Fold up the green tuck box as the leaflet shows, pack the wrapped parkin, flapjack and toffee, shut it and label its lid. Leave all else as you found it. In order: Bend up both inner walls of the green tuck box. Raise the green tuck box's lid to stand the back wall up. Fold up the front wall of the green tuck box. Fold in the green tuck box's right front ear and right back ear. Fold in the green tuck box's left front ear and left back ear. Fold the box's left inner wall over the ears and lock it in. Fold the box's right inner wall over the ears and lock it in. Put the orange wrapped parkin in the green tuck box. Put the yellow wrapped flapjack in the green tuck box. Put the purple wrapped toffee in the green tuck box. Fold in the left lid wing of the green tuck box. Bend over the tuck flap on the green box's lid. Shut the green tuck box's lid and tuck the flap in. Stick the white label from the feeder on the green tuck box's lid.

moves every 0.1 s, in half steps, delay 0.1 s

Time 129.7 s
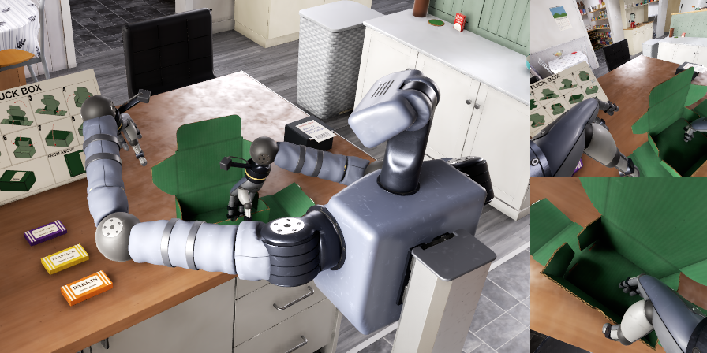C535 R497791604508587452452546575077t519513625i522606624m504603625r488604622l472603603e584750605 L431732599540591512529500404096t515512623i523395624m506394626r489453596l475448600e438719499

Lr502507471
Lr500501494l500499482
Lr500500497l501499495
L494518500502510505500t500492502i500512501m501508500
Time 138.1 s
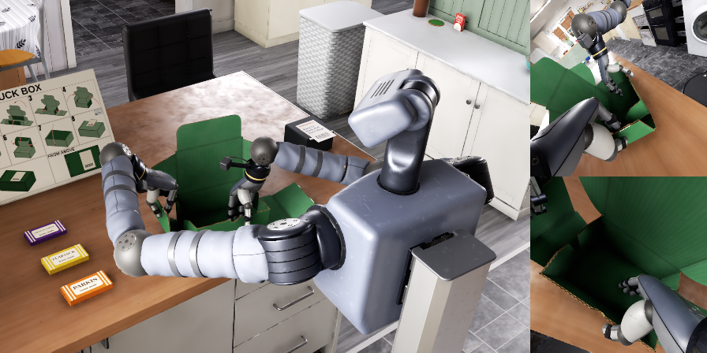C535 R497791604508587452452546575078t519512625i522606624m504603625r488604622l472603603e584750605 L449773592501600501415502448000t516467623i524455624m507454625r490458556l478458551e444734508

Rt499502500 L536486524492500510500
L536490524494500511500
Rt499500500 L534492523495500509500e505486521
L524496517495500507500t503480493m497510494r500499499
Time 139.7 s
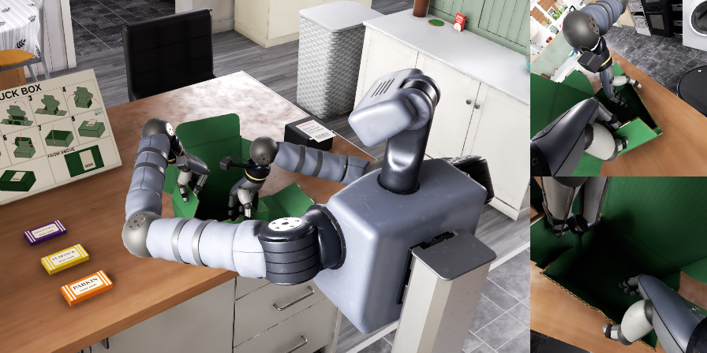C535 R497791604508587452452546575078t518512625i522606624m504603625r488604622l472603603e584750605 L463768599490599495415489448000t516467623i522455624m507454625r490457556l478458551e447731516

Rt500501500
Rt500501500
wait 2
Rt500501500 L494504504t502490497i499504498m498506496
L491502501t500501500i500501500m500501500
L487502500t500502500i500499500m501499500
L487500500t500503500i500498500m501498500
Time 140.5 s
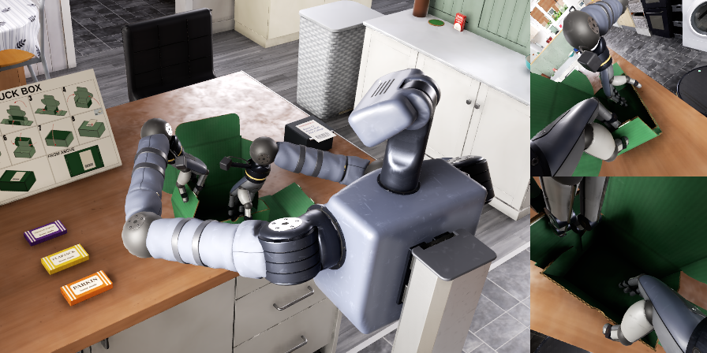C535 R497791604508587452452546575077t518513625i522606624m504603625r488604622l472603603e584750605 L462768599491599495415489448000t516469624i523454624m507453625r490457556l478458551e446731515

L487500500501500498500t500503500i500495501m500496500
L484496498501498496500t500506500i501487501m500488500r500501502l500501501
L473490492506496489500t500516500i501481501m500477500r500502506l500500503
L464484487511494483500t500526500i501473501m500476500r500501504l500501503
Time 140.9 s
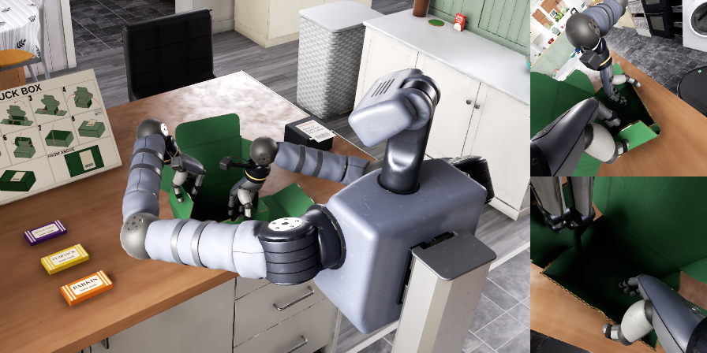C535 R497791604508587452452546575077t518513625i522606624m504603625r488604622l472603603e584750605 L460766598493600496415492448014t516475624i523446625m507445625r490458557l478459552e445731513

L459482483514492480500t500532498i500472500m499476500r500503504l501502506
L457482482515490478500t499517499i500480500m499482500r500501505
L457482482515490476500t500503500l500500503
L456488480515490476500t500494501r500499503l500500502
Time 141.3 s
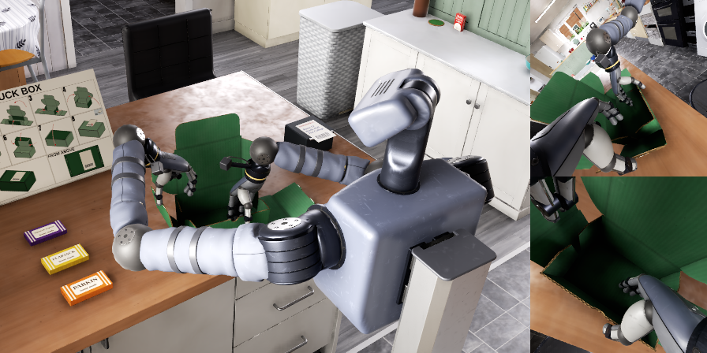C535 R497791604508587452452546575077t518513625i522606624m504603625r488604622l472603603e584750605 L453762593508599507419511442073t515504623i523416625m507417625r490460563l479461558e443733504

L453500477516488478500t500493501r500500502
L450512473516484478500t500493500
L449520471518482479500t500494500r500500501e495522443
L449522471518482479500e498520442
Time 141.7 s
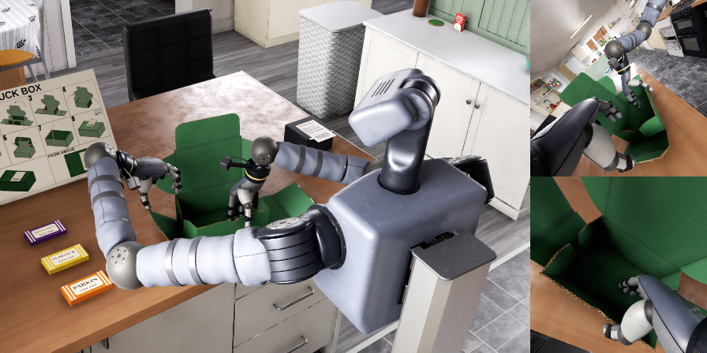C535 R497791604508587452452546575077t518513625i522606624m504603625r488604622l472603603e584750605 L444761588523595521429531437067t515496624i524414625m506414625r490460566l478461559e442737493

L449524471518482479500
L452524474518482481500
L469516485510490489500
L486508497
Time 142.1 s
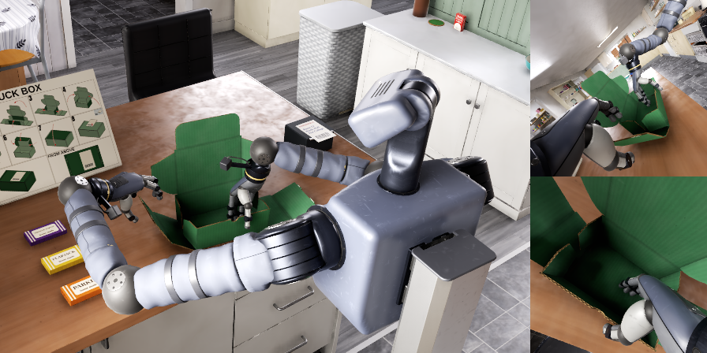C535 R497791604508587452452546575077t518513625i522606624m504603625r488604622l472603603e584750605 L434765581532587537443549434064t515493624i524414625m506414625r490460566l478461559e442742484

hold
L499504508498500499500
L498504506
L495506502501498498500
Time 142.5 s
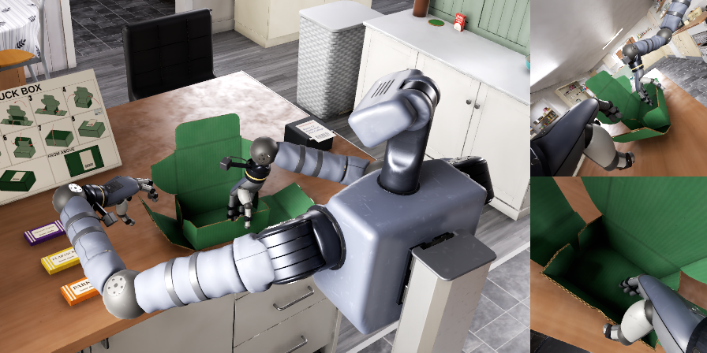C535 R497790604508587452452546575077t518513625i522606624m504603625r488604622l472603603e584750605 L434765581532587538443550434064t515493624i524414625m506414625r490460566l478461559e442742484

L485516495504496495500
L473530488509494493500
L469538485510492491500
L473538488510490491500
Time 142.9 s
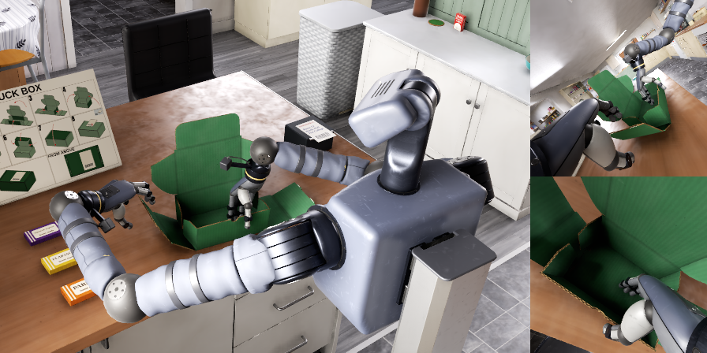C535 R497791604508587452452546575077t518513625i522606624m504603625r488604622l472603603e584750605 L431769579534584543447555435064t515493624i524414625m506414625r490460566l478461559e444745481

L485542495512492490500
L497546503514494490500
L505548508514496490500
L507546509512496490500
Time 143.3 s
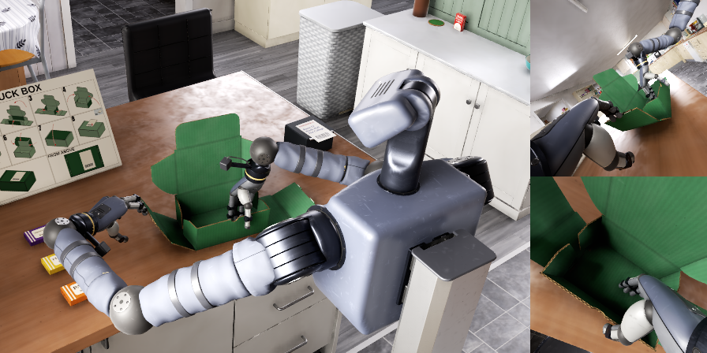C535 R497791604508587452452546575077t518513625i522606624m504603625r488604622l472603603e584750605 L429777578537576553455564438064t515493624i524414625m506414625r490460566l478461559e447751481

L504532508507496492500
hold
L499504504500500500500
hold
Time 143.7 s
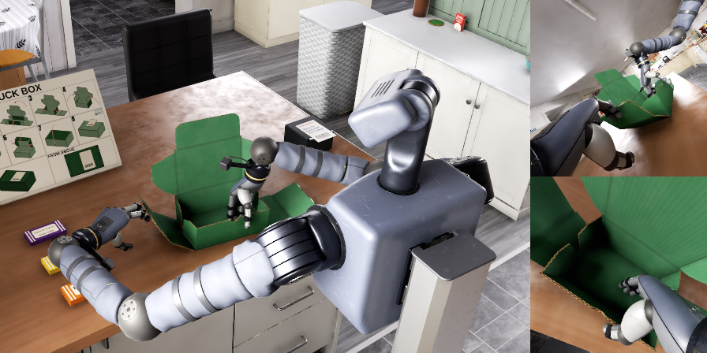C535 R497791604508587452452546575077t518513625i522606624m504603625r488604622l472603603e584750605 L430781578539572557459569441064t515493624i524414625m506414625r490460566l478461559e449754481

L498504506
L510506514503504497500e501500509
L523508523506506496500
L530510528506506494500
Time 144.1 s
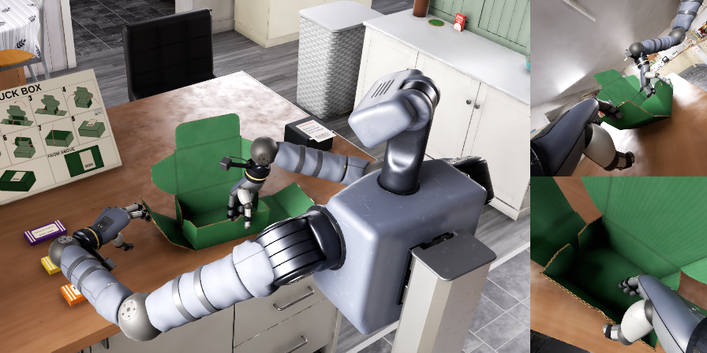C535 R497791604508587452452546575077t518513625i522606624m504603625r488604622l472603603e584750605 L432782580541570558459571443064t515493624i524414625m506414625r490460566l478461559e450754483

L531510526506506494500
L531510526506506494500
L529512525506508494500
L530514524507510492500
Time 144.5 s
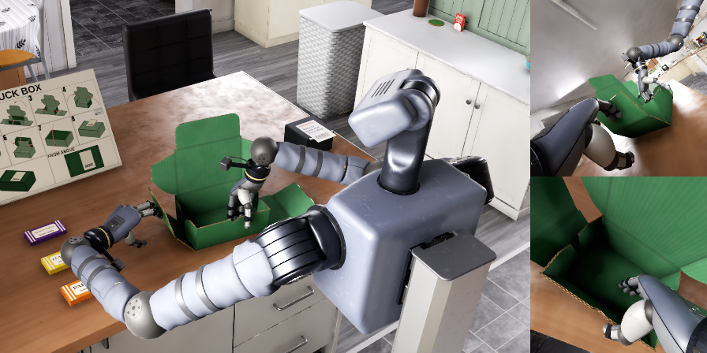C535 R497791604508587452452546575077t518513625i522606624m504603625r488604622l472603603e584750605 L440783585546566559459575449064t515493624i524414625m506414625r490460566l478461559e453758487

L528516523508512490500
L528516523507512492500i500499500
L530512524506514494500
L531504526503514499500
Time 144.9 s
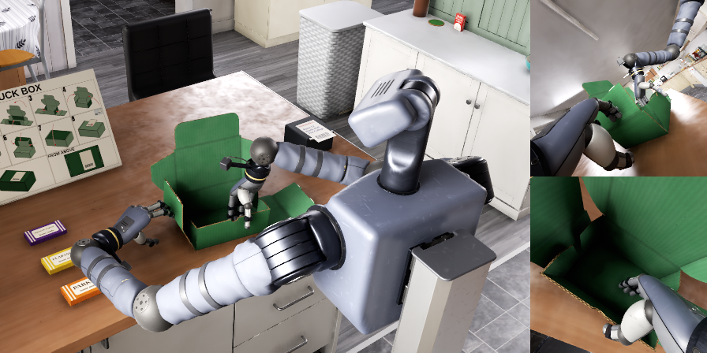C535 R497791604508587452452546575077t518513625i522606624m504603625r488604622l472603603e584750605 L447785588555559559460581457064t515493624i523414625m506414625r490460566l478461559e456760495

L531498526499514502500
L518498519i501500500
hold
L496502505498500499500
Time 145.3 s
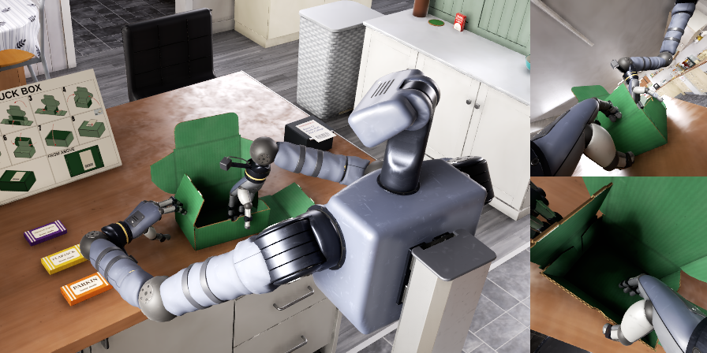C535 R497791604508587452452546575077t518513625i522606624m504603625r488604622l472603603e584750605 L452784592559559555456581461064t515493624i524414625m506414625r490460566l478461559e456759499

hold
L497504503i500499500
L499502504
L509496512497506501500
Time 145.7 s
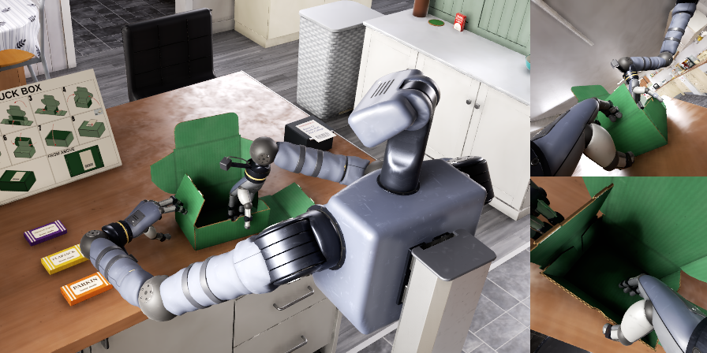C535 R497791604508587452452546575077t518513625i522606624m504603625r488604622l472603603e584750605 L452784592560559554456581460064t515493624i524414625m506414625r490460566l478461559e456759499

L519488518496512505500e492484516
L524488522496514505500
L526492522496516505500
L530496524494516504500
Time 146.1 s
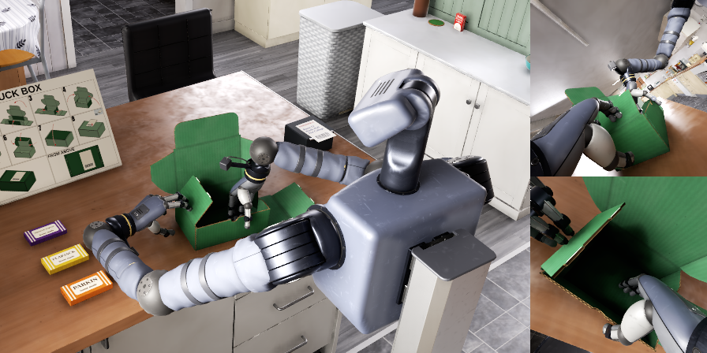C535 R497790604508587452452546575077t518513625i522606624m504604625r488604622l472603603e584750605 L457782594562562548451579463064t515493624i524414625m506414625r490460566l478461559e456756504

L530496524496516505500
L517500517497510503500i500499500
Li499500500
Li500501500
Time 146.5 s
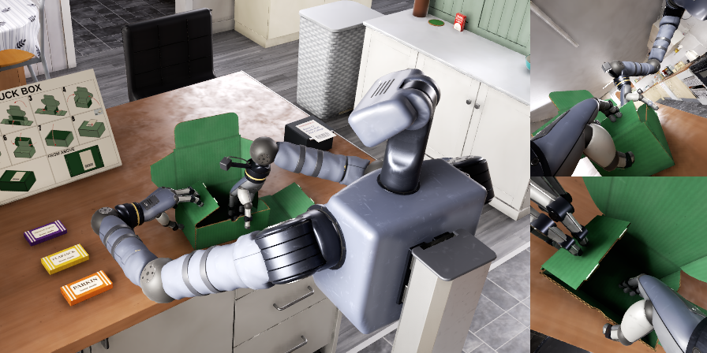C535 R497791604508587452452546575077t518513625i522606624m504603625r488604622l472603603e584750605 L462780597565564541446577466065t515493624i524413625m506414625r490460566l478461559e456755508

Li500501500m500499501
L497506503t500495500i500504500m500504501
L499508504499502504500t500494500i500510500m500510500
L501512504496506505500i500505500m500510500
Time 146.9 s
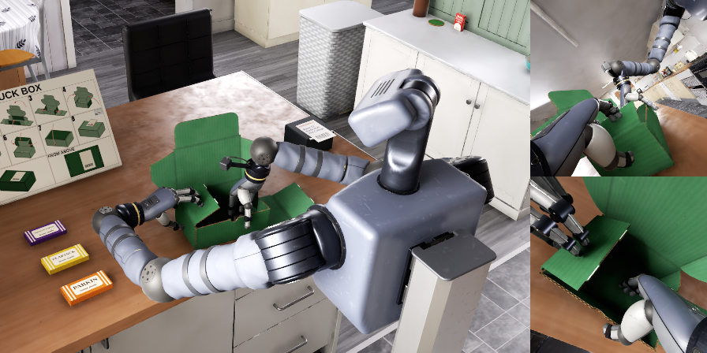C535 R497791604508587452452546575077t518513625i522606624m504604625r488604622l472603603e584750605 L462780597564565540445576466059t516490624i524417625m506415626r490460566l478461559e456755508

L500512506495506507500t499495500i500505500m500505500
L500514506495506507500t499496500i500499500m500499500
L501514504495506509500t500496500
L501514504492506510500i500502500m500503499
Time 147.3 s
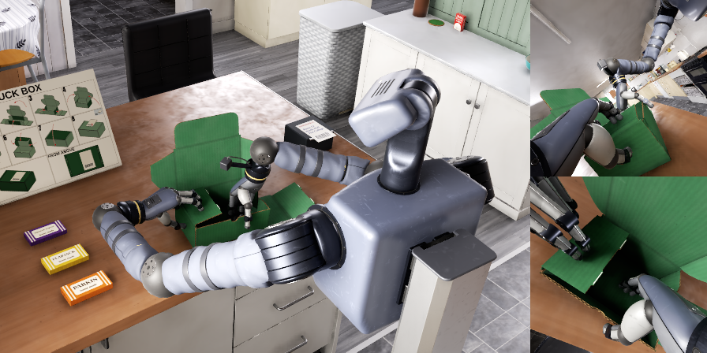C535 R497791604508587452452546575077t518513625i522606624m504603625r488604622l472603603e584750605 L463782597563569536439572466052t515485624i524419625m506417626r490460566l478461559e456753511

L502518505490504516500t501495500i500505500m500506499r500500498l501500499
L505522508488502521500i500506500
L502516507492500516500t500495500i500505500m500505500r500500498l500500498
L498508506t500496500i500505500m500504500r500499498
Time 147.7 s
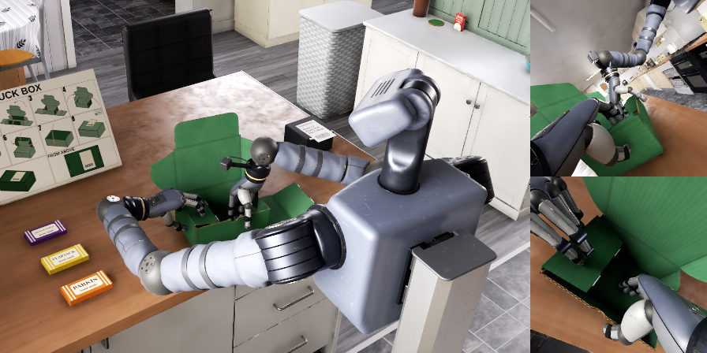C535 R497791604508587452452546575077t518513625i522606624m504604625r488604622l472603603e584750605 L463785597554578530431562463043t516480624i524423625m506423625r490460564l479460558e455752510

Lt500496500i500505500m500504500r500499498l500500498
L498506506498500499500t500495499i500505499m500505499r500499498
Lt500495499i500505499r500500497l500499498
Ll500499498
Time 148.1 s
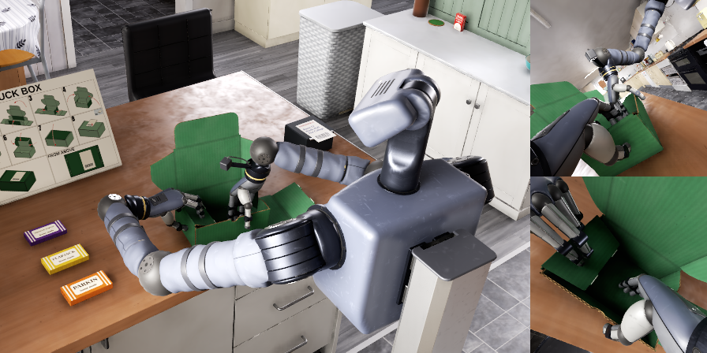C535 R497791604508587452452546575077t518513625i522606624m504604625r488604622l472603603e584750605 L463785597554579529430561462038t515478624i524426625m506426625r490459562l479460556e455752510

Lt500498500i500502500m500502500r500499498
Lt500499500m500501500
Li500501500
L497504503506500489500t500499500i500501500r500501500
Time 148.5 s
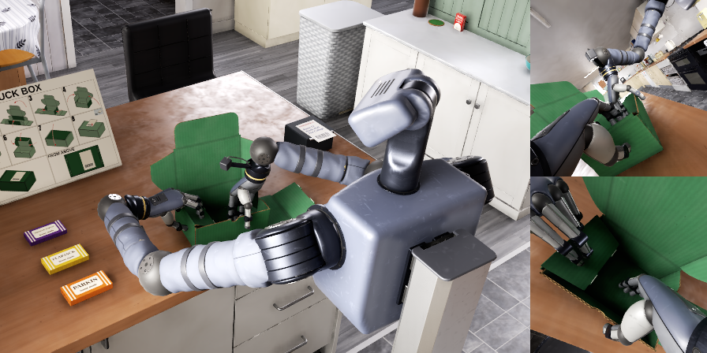C535 R497791604508587452452546575077t518513625i522606624m504604625r488604622l472603603e584750605 L463785597554579529431561462038t515479624i524426625m506426625r490458560l478459554e455752510

L495506502513500477500t500499500i500500499m500500499
L495508502514500473500t500501500i500498500m500498500
L498510506511500474500t500502500i500497500m500497500
L498516506506500483500t500503500i500497500m500496500
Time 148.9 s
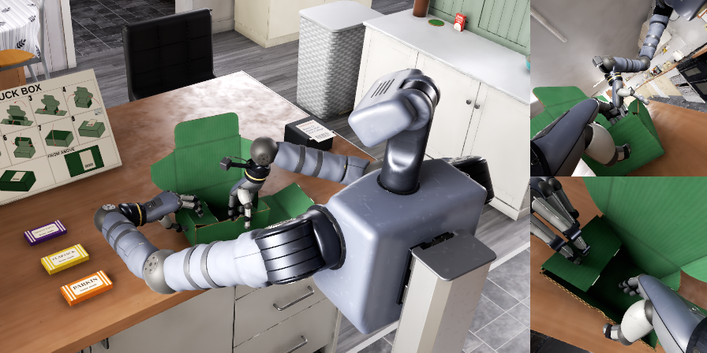C535 R497791603508587452452546575077t518513625i522606624m504604625r488604622l472603603e584750605 L463785597566566536442575469044t515481624i524423625m506423625r490459560l478459554e458753514

L500522506t500506500i500496500m500495500r500500502l500500502
L502522507499500502500t500506500i500496500m500496500r500500504l500502503
L502520507495500509500t500506500m500497500r500500504l500501504
L502518507491500514500i499499500l501501503
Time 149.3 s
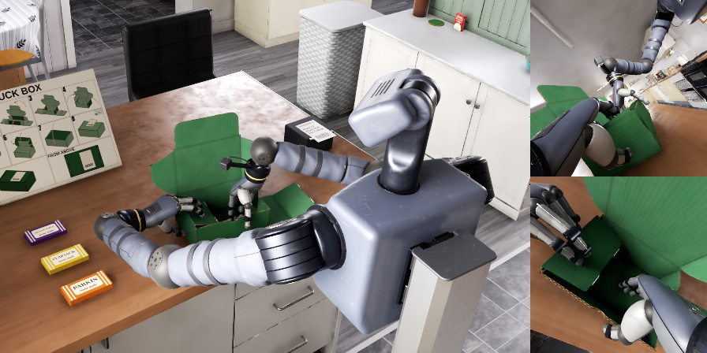C535 R497790604508587452452546575077t518513625i522606624m504604625r488604622l472603603e584750605 L463788597566566536442575469056t515488624i524417625m506417625r490459563l478461557e459753516

L502520507489500519500t500501500i499501500m500499501r499500503
L505524508485500524500t500499500m500500501e483498477
L507526509481500529500t500498500i499503500m500501501r500500503l500500501
L508528507478502530500m500503500r500500503
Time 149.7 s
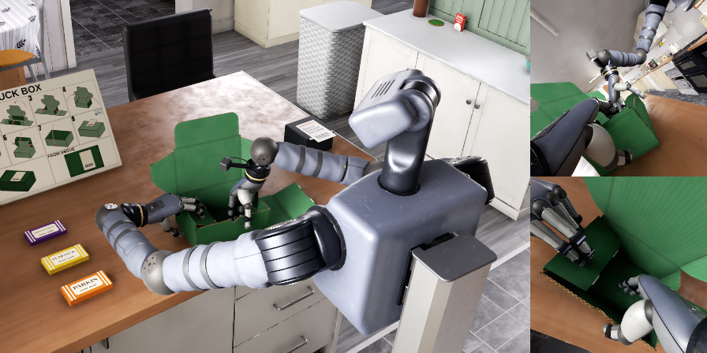C535 R497790603508587452452546575077t519513625i522606624m503605625r487605622l472603603e584750605 L462788597553578532431562463060t515489624i524414625m506413626r490460564l479461559e455752511

L508530507478502532500i499506500m500505500r500500504
R501524503 L506532506475502533500i500508500m500507500
L501536504474502535500i500510500m500508500
L497538503480502527500i500511501m500509500r500499504
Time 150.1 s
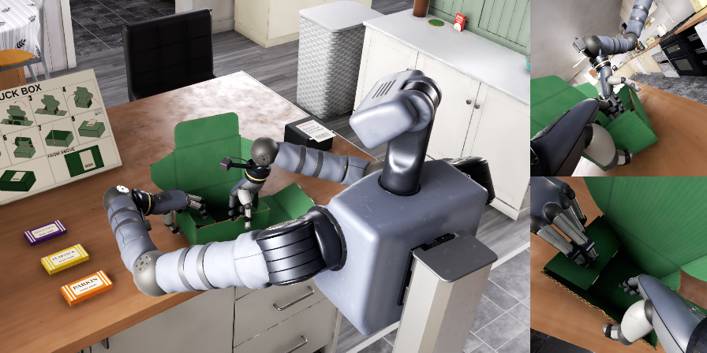C535 R497790603508587452452546575077t519513625i522606624m504605625r488606622l472603603e584750605 L462787597536591522420542457060t515488624i524413625m506412625r490461565l479461560e452749508

Li500512501m500510500
Li499512501m500511500
L494544500i499513500m500512500
Li499514500m499513500
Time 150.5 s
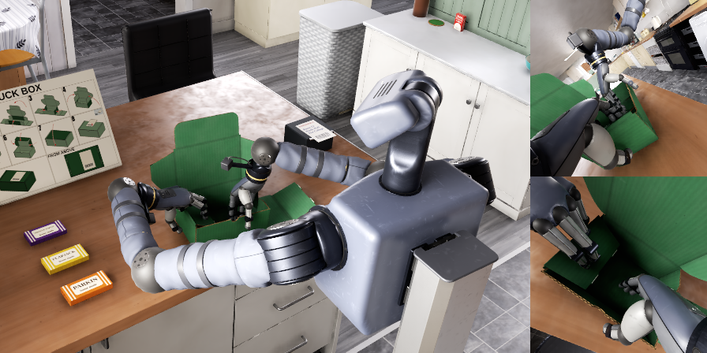C535 R497790603508587452452546575077t519513625i522606624m504606625r488606622l472603603e584750605 L463787597533592520419539457060t515488624i524414625m507413625r490460567l479461560e451748508

Li499515499m499514499r499499502
Rt500499500 Li500511499
Li500505499r500500503
Li500503500m501500500
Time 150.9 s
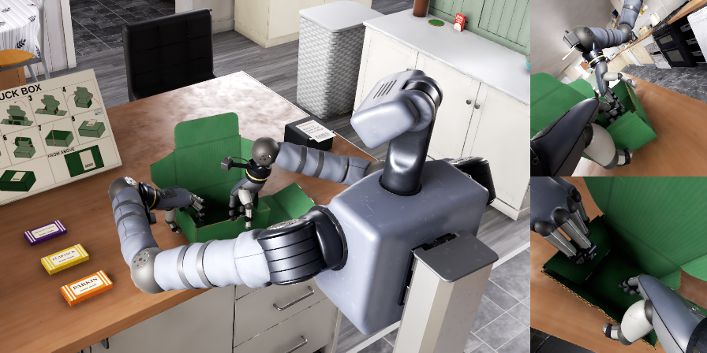C535 R497790603508587452452546575078t518513625i522606624m504605625r488606622l472603603e584750605 L462788597530593520417536457047t515488624i523426625m506425625r489458564l479461560e451748508

Li500501500m501499500
Li500499500m501497500r500502505
Li500498500m500496500r500503505
Li500498500m500495500
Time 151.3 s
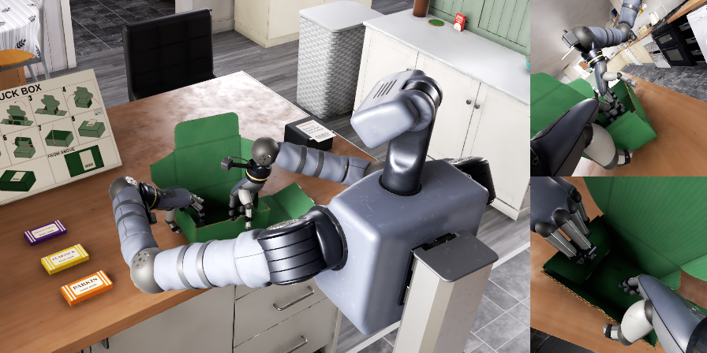C535 R497790603508587452452546575078t518513625i522606624m504606625r488606622l472603603e584750605 L462787597529593520417535457050t515487624i523423625m507422625r490459565l479461560e451748508

Li500498500
Li500498500
Li500498500r500502504
hold
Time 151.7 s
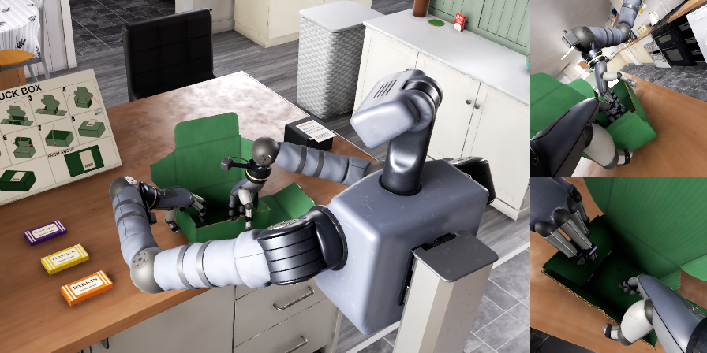C535 R497790603508587452452546575078t518513625i522606624m504606625r488606622l472603603e584750605 L462787597529594520417535457053t515487624i524420625m507419625r490459565l479461560e451748508

Lr501503504
hold
Lr501502505
hold
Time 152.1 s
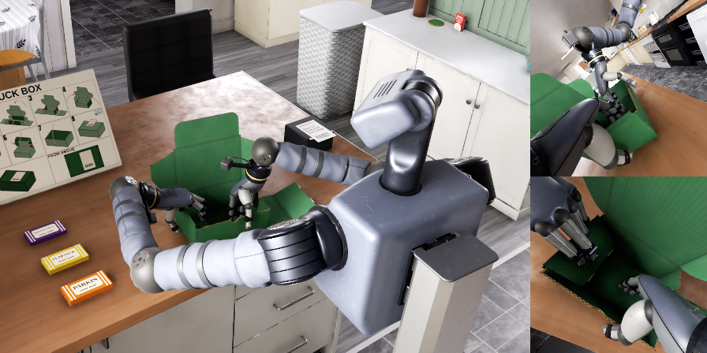C535 R497790603508587452452546575078t518512625i522606624m504606625r488606622l472603603e584750605 L462787597529594520417535457054t515488624i524419625m507419625r491461565l479461560e451748508

L494536498485500505500t500491500m500508500r500500502
L492528497479498518500t500488500m500511500r499499501
L491518497476498525500t500496500i500502500m500501500
Rt500501500 L487510495476500530500t501498500i500503500m499500500r499500500l500500499
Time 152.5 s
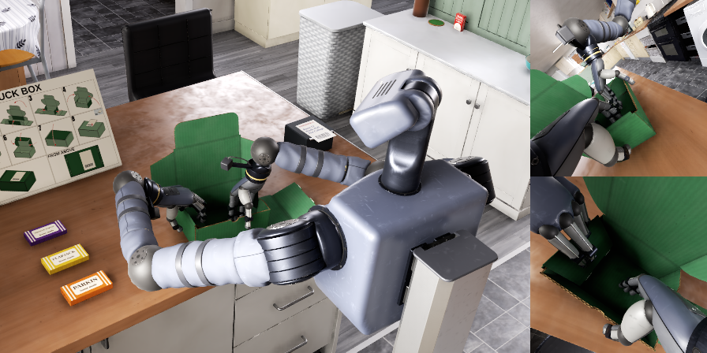C535 R497790603508587452452546575078t518512625i522606624m504605625r488605622l472603603e584750605 L461787596518598512414521454043t515479624i524420625m507422626r490460564l479461560e449745508

L489502496480500525500i500503500m499500499r500500499l500500498
L492498497486500516500
Rt500500501 L497498503494500504500
Rt500499500 L505502508504500489500
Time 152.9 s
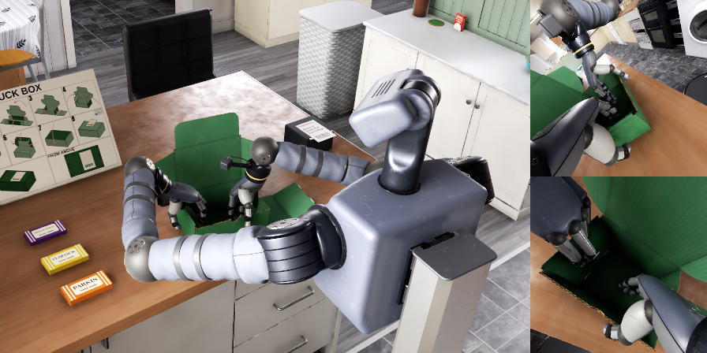C535 R497790604508587452452546575078t518512625i522606624m504604625r488604622l472603603e584750605 L461786596505600503412506453046t516479624i524419625m506419625r490460564l478461558e448742509

Rt500498500 L511504510510500478500t500497499i500507499m501506499e504510495
L512504513510500478500t500496500i500506500m500506500
Rt500502500 L507506511507500488500t500496499i500505500l501499499
L502508507501500498500t500497500i500504500m500503500
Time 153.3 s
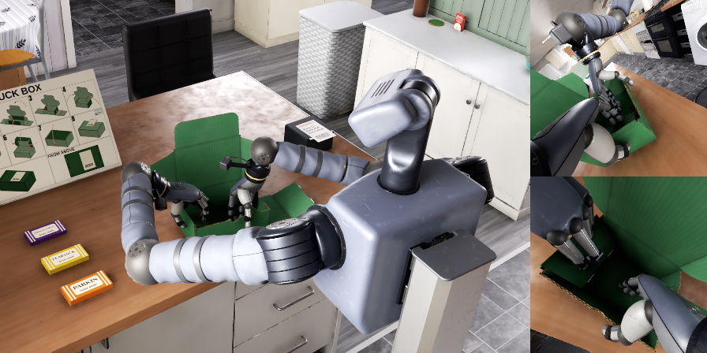C535 R497790603508587452452546575079t518511625i522606624m504604625r488604622l472603603e584750605 L464786597518598510414521454037t516477624i524426625m506425625r490460563l479461558e449744509

L497508503495500507500t500495500m500503500
Rt501502499 L494508504494500511500t500495500i500503500
Rt501503499 L494508504495500509500t500495499i500503500m500503500
Lt500494498i500505499m500504499r500500499
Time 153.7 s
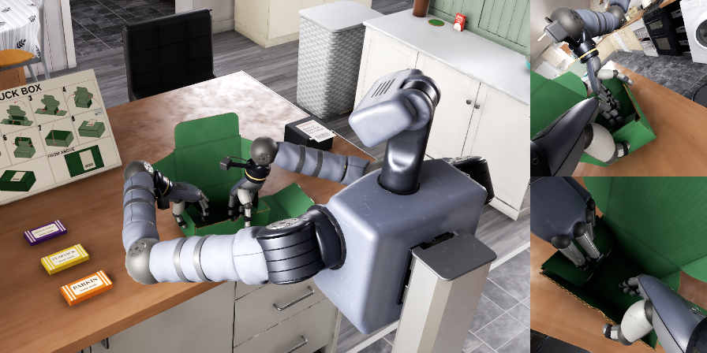C535 R497790603508587452452546575077t519513624i522606624m504604625r488604622l472603603e584750605 L464786597512599507413514453032t516474624i524427625m506427625r490460563l479460557e449743509

Lt500493498i499506499m500505499
Rt500499501 Lt500493499m500505499r500499499l500500499
Rt500501501 Lt500492498m500504499r500499499
Lt501490498i500505499m500504499r500499498l500500498
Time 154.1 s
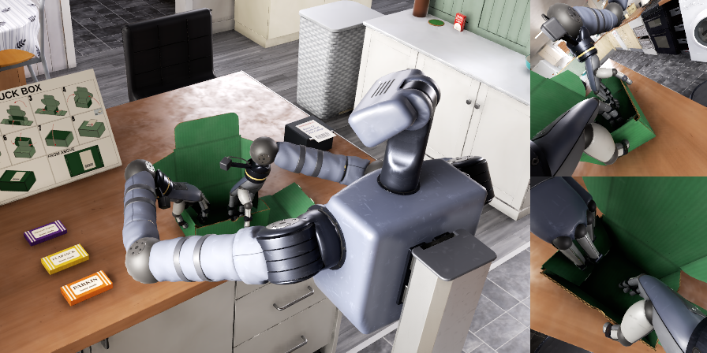C535 R497790603508587452452546575077t519513625i522606624m504604625r488604622l472603603e584750605 L464786597512599507413514453028t515473623i523430625m506430624r490459562l479460556e449743509

Rt500500499m500503500r500504499l500501500 Lt501489498i500505499m500505499
R502522501t500500499m500499500r500499500 Lt501488497i500506499r500499497l500500498
Rt500498499i500502499m500502500r500502500 Lt501487497i499507499m500506499l500499498
Rt500497500i500503498m500504500r500504499l500502499 Lt500489497i499506499r500499497l500499498
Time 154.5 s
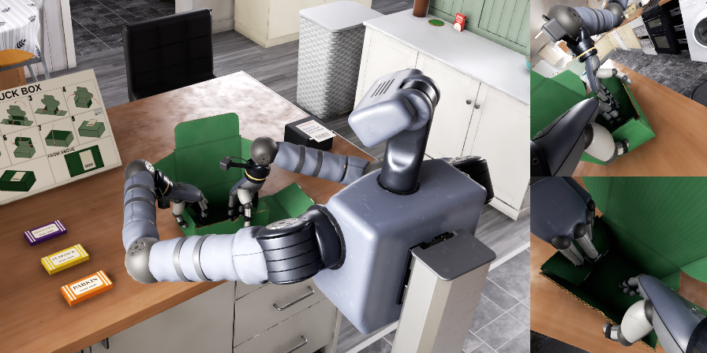C535 R497791604508587452452546575076t519513624i522606624m504602625r488602622l472604603e584750605 L464787597512599507413514453025t516472623i524432625m506431625r490458559l478460554e449743509

Rt500496500i500505497m500507499r500507498l500503498 Lt500493499i499503500m500504499l500499498
Rt499489500i500508495m500512496r500509497l500507495 Lt499496499i500502499m500502499r500499498l500499498
Rt498477499i500516489m500520490r500521489l500513490 Lt499498500i500501500m500501500
Rt497470494i500518486m500532480r499532478l498516486 Lt499498500r500500501l501500501
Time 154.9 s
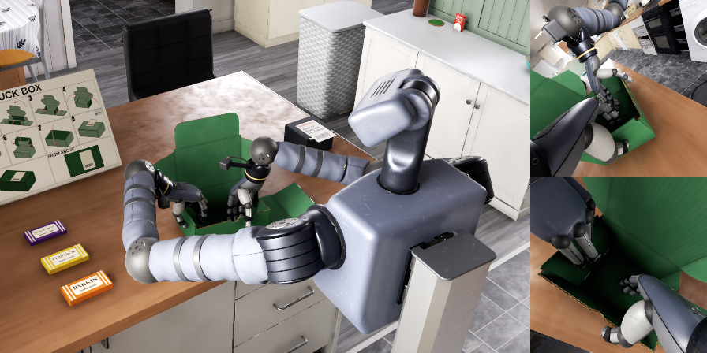C535 R497791603509587451452546575096t518500624i522616618m504607622r488605620l472609599e584750605 L464786597512599507413514453026t516473624i524432625m506431625r490457557l478458552e449743509

Rt500476492m500530479r500533477 Lt500499500i500500501m499500500r500501502l501501502
Rt500484492m500525482r499527479 Lt500499500r500501503l501502503
Rt498492495m499518486r499515486l499504496 Lr500501503l500501503
Rr499504496l500502498 Lt499500500i500501499r500501503
